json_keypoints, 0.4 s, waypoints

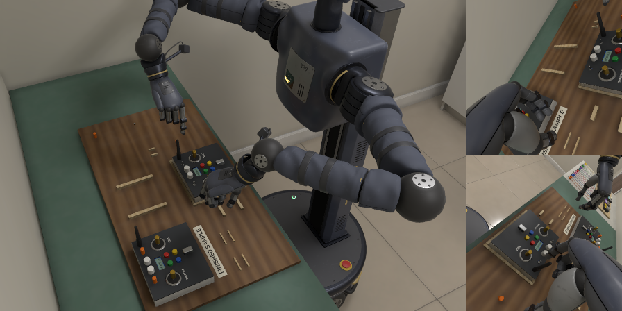R 453 -123 149, 1 -8 -100, -13 99 -8, 58, tips 15 -2 125, 15 97 125, 6 44 75, -10 40 66, -21 39 60. L 456 215 138, 0 0 -100, -80 59 0, 23, tips 15 -28 125, 23 -66 126, 7 -66 125, -10 -40 66, -22 -39 60. Base. Camera 764 894 1018, -32 -64 -69, -90 44 1
{"right": {"points": [451.5, -113.5, 269.0, 457.7, -161.8, 152.6, 447.8, -84.8, 146.2], "thumb": [15.3, -2.3, 124.5], "index": [15.1, 97.3, 125.2], "middle": [6.4, 43.9, 74.7], "ring": [-9.8, 40.4, 65.9], "little": [-20.9, 39.4, 59.7]}, "left": {"points": [455.3, 214.4, 258.2, 438.8, 227.3, 138.2, 473.1, 202.0, 138.3], "thumb": [14.5, -28.2, 124.7], "index": [23.3, -65.7, 126.0], "middle": [6.7, -65.9, 125.5], "ring": [-9.7, -40.2, 66.3], "little": [-21.5, -39.4, 59.8]}, "base": [0.0, 0.0, 0.000]}

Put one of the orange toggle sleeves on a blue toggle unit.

{"right": {"points": [445.1, -164.4, 206.3, 455.2, -183.0, 85.5, 431.6, -137.8, 87.3], "thumb": [15.3, 17.0, 124.7], "index": [15.2, 75.9, 125.3], "little": [-20.7, 39.5, 59.8]}, "left": {"points": [455.5, 213.7, 258.5, 438.9, 226.7, 138.5, 473.1, 201.5, 138.6], "thumb": [14.5, -28.3, 124.7], "index": [23.3, -66.4, 126.1], "middle": [6.6, -66.8, 125.5], "ring": [-9.8, -40.2, 65.6], "little": [-21.3, -39.5, 59.8]}}
